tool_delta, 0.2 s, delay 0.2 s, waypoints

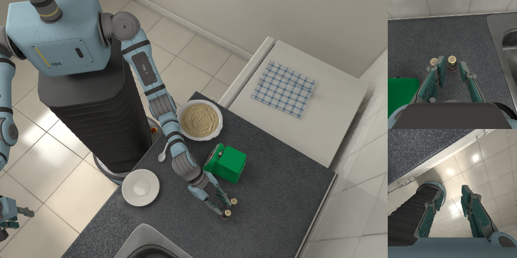R -546 918 108, 0 100 0, -89 0 -46, 40. L 102 988 158, 55 71 -44, -63 1 -78, 32. Camera 1106, 1 91 42, 100 -1 0

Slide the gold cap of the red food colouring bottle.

R501500500 L502500527500501499500
